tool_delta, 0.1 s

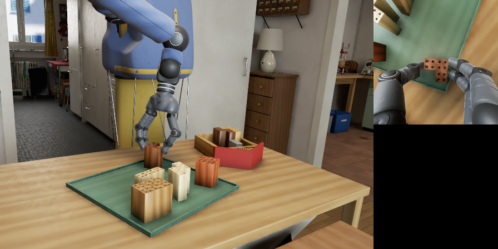R -86 324 1005, -13 95 -29, -91 0 41, 50, tips 0 -36 176, 15 36 178, -15 36 178. Camera 405, 1 24 97, 100 -5 0

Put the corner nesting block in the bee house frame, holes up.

R506500482500500500485t500517496i500487497m500487497
